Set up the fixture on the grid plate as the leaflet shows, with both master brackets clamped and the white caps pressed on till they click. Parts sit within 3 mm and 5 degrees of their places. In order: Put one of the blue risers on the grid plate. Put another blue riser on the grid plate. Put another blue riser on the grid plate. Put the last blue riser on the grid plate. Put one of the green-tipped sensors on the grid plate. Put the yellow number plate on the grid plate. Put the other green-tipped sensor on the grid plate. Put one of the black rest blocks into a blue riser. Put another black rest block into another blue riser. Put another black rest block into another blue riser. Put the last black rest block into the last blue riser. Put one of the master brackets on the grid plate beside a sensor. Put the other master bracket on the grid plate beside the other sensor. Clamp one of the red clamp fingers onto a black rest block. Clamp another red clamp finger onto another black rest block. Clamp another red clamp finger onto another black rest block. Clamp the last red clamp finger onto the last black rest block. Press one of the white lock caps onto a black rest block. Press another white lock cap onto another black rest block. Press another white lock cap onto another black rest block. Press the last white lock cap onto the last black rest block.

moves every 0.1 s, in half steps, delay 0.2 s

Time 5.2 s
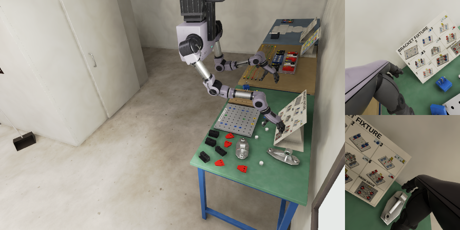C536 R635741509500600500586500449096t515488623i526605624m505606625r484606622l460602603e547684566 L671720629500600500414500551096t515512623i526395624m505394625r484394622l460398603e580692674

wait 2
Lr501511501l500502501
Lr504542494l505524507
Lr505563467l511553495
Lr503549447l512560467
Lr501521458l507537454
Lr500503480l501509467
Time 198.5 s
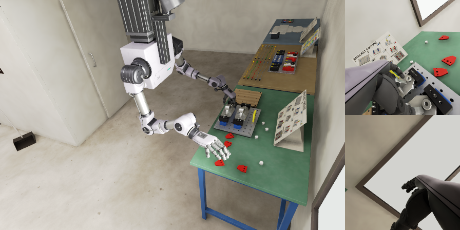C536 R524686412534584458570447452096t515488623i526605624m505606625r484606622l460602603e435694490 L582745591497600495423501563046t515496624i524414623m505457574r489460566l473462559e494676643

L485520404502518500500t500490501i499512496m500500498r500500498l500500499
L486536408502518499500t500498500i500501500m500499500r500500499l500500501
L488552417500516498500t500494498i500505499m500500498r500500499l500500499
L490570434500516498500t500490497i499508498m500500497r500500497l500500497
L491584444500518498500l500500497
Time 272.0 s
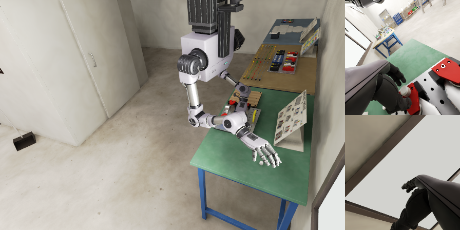C536 R574686398522584450555447435096t515488623i526605624m505606625r484606622l460602603e508694496 L595761570501600500551499586038t515480624i523427626m505427625r489460566l473462559e560670636

L552476439
L563486429
L566498424
L565510428
L562528431
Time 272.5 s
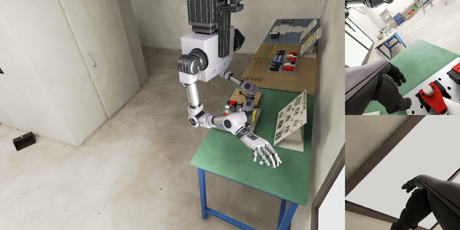C536 R574686398522584450555447435096t515488623i526605624m505606625r484606622l460602603e509694497 L605753558501600500551499586038t515480624i523427626m505427625r489460566l473462559e566677630

L555546437
L543568451
L531580466500500500500
L517576482
L509568490
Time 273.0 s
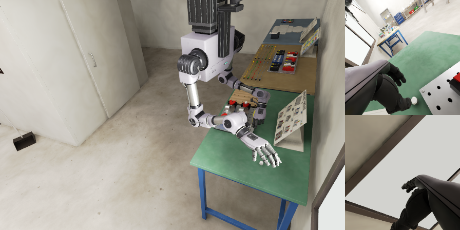C536 R574686398522584450555447435096t515488623i526605624m505606625r484606622l460602603e509694497 L621763541500600500551500586038t515480624i523427626m505427625r489460566l473462559e577689608

L503556495
L502542499
L502522500
hold
hold
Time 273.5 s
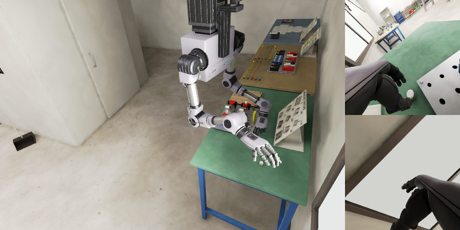C536 R574686398522584450555447435096t515488623i526605624m505606625r484606622l460602603e509694497 L623780538500600500551500586038t515480624i523427626m505427625r489460566l473462559e582692598

hold
L500516498
L499534496
L499538496
L500530498498500500500
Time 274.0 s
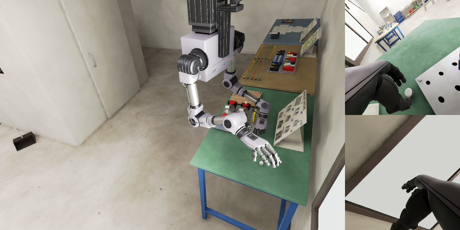C536 R574686398522584450555447435096t515488623i526605624m505606625r484606622l460602603e508694496 L623783538500600500551499586038t515480624i523427626m505427625r489460566l473462559e582693597

L500518502
hold
L500500500
hold
Lt500499500i500503500m500502500
Lt500495500i499506500m500505500
Li499506500m500505500
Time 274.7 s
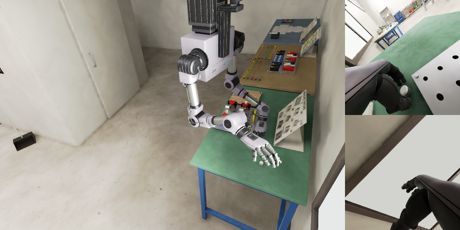C536 R574686398522584450555447435096t515488623i526605624m505606625r484606622l460602603e508694496 L624788538500600500551500586038t515480624i523427626m505427625r489460566l473462559e584693594

Lt500496500i499506500m500505500
Lt500496500i499506500m500505500
Lt500496500i499507500m500505500
Lt500496500i499507499m500505500
Lt500501500i500503499m500505500
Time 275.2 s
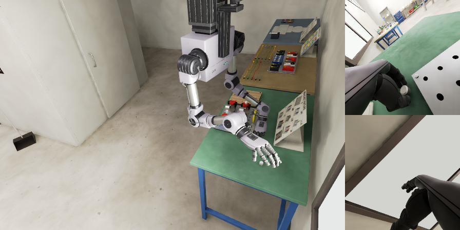C536 R574686398522584450555447435096t515488623i526605624m505606625r484606622l460602603e508694496 L623788538500600500551500586025t515474624i522435626m505434625r489460566l473462559e584693594

Li500501499m500505500
Lm500505500
Lm500503500
Lt502484496i499507498m500506497r500500499l500500499
Lt503474492i499511496m500510494r500500497l500500497
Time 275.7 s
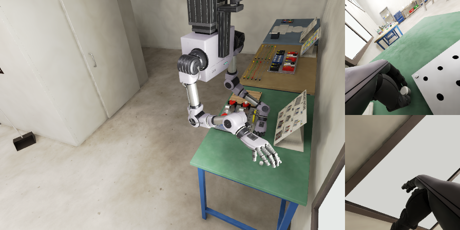C536 R574686398522584450555447435096t515488623i526605624m505606625r484606622l460602603e508694496 L623788538500600500551500586020t515475624i522439625m505441626r489460566l473462559e584693594

Lt502473491i499512496m500511494
Lt502472490i499514495m500512493r500500497l500500498
Lr500500497l500500498
Lt503473490l500500498
Lr500500497l500500498
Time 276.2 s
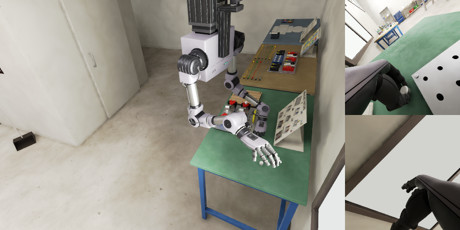C536 R574686398522584450555447435096t515488623i526605624m505606625r484606622l460602603e508694496 L623788538500600500551500586016t514471624i522440625m505442625r489460563l473462556e584693594

hold
L500498500r500499497l500499498
L500480500
L500458502
L501438504500502500500r500499498l500499498
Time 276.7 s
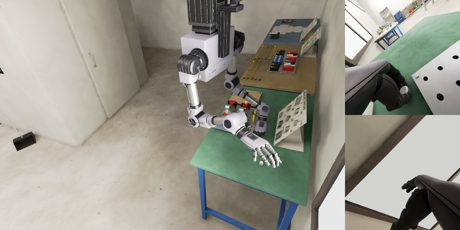C536 R574686398522584450555447435096t515488623i526605624m505606625r484606622l460602603e508694496 L623788538500600500551500586015t514471624i522440625m505441625r488459559l473462554e584693594

L502426507500504500500t505470488i499517493m500515492
L505410512500504500500t505466485i499518492m500517491r500499499l500499499
L508408525501504502500t506463483i498520491m500518490
L516418545501504502500r500499500
L523438565500504500500
